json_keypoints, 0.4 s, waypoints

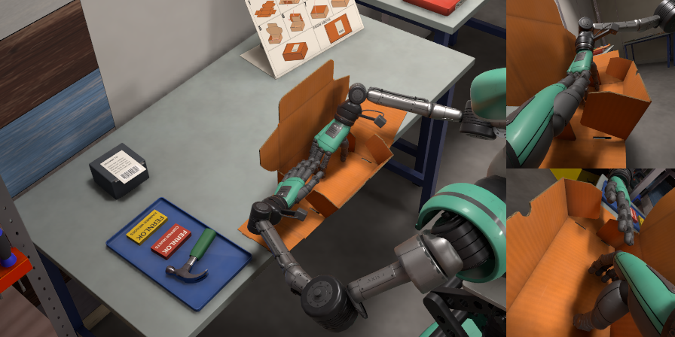R 577 -8 796, 1 1 -100, 5 100 1, 75, tips 14 1 124, 21 89 125, 4 94 125, -12 86 121, -28 91 109. L 521 136 815, -15 -59 -79, -47 75 -47, 30, tips 55 -104 74, 27 -143 97, 4 -154 102, -18 -145 97, -38 -122 86. Base. Camera -291 1026 2140, 54 -46 -70, -70 -72 -6
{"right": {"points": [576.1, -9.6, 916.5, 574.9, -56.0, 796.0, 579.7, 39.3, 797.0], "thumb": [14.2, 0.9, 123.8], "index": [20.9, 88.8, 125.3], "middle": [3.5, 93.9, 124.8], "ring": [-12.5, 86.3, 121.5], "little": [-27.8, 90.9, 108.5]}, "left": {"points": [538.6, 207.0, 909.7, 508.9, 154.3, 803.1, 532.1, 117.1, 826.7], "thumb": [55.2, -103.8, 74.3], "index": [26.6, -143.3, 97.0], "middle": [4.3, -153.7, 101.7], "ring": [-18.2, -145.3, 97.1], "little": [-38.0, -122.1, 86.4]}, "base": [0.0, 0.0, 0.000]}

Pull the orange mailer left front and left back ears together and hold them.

{"right": {"points": [570.2, -17.6, 968.1, 571.3, -57.6, 848.4, 568.9, 20.7, 847.8], "thumb": [15.4, 10.1, 124.2], "index": [20.8, 81.9, 125.9], "middle": [4.4, 82.6, 125.3], "ring": [-12.5, 83.0, 121.5], "little": [-27.8, 85.0, 109.1]}, "left": {"points": [556.2, 213.5, 903.9, 499.9, 158.2, 810.2, 525.1, 120.6, 830.3], "thumb": [56.0, -104.0, 74.3], "index": [26.7, -144.0, 96.2], "middle": [4.6, -153.9, 101.4], "ring": [-18.0, -146.3, 95.9], "little": [-42.4, -119.0, 88.5]}, "base": [0.1, 0.1, 0.000]}
